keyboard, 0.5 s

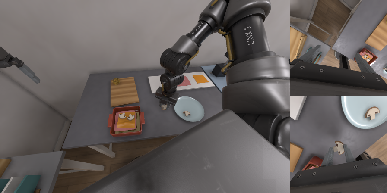R 113 481 311, 1 100 0, 86 -1 -50, 32. L -469 249 253, 0 100 0, 90 0 44, 110. Base. Head -26 52. Camera 571, 0 78 62, 100 0 0

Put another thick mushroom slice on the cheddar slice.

R> a112 f4 s44 q3 x1
